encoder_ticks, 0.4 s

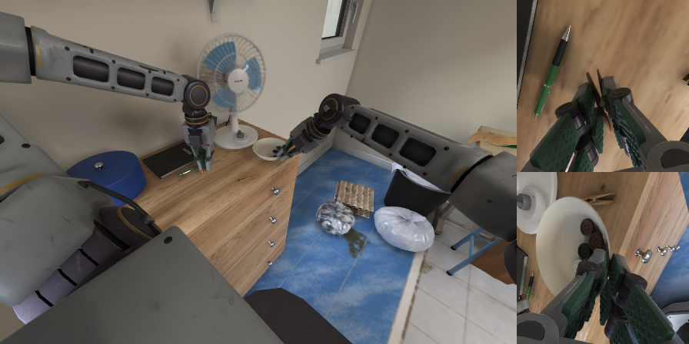R joints 97 -15 -95 52 -63 56 -121, 554 365 81, -2 60 -80, 3 -80 -60, 6. L joints 24 132 -38 123 119 -65 42, 351 544 62, 0 2 -100, 61 -79 -1, 11. Torso joints 310. Camera 88 62 455, 56 52 -64, 68 -74 0
3149,1873,972,2638,1328,2683,676,6,2317,3551,1618,3443,3406,1305,2523,11,310

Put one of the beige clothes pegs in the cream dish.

3150,1873,973,2639,1328,2683,676,0,2321,3555,1625,3438,3415,1292,2519,0,309
